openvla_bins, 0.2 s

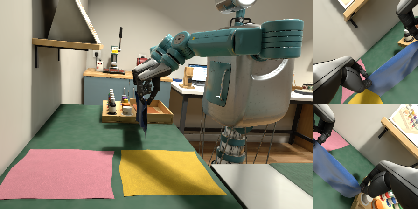R -66 -58 984, -9 98 19, -98 -5 -19, 0, tips 10 39 124, 18 46 124, 6 45 63. L -33 -9 803, -10 96 25, 98 5 20, 0, tips 17 -42 123, 18 -57 124, 7 -45 63. Base. Camera 1131, 9 -97 -22

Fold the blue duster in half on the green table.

128 128 128 128 128 128 0 128 128 128 128 128 128 128 128 128 128 128 128 128 128 128 0 128 128 128 128 128 128 128 128 128 130 128 128
